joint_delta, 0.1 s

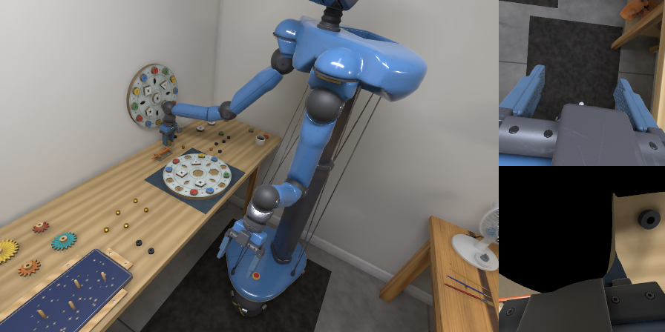R joints 21 31 55 -2 -81 18, 599 -420 20, 8 -7 -99, -63 -78 0, 41. L joints 44 -7 133 -1 -94 1, 356 487 187, 36 38 -85, 72 -70 0, 94. Torso joints 774. Base. Camera 499 886 880, -24 -76 -61, -97 19 15

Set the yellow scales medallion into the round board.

R500500500500500500481 B500500500
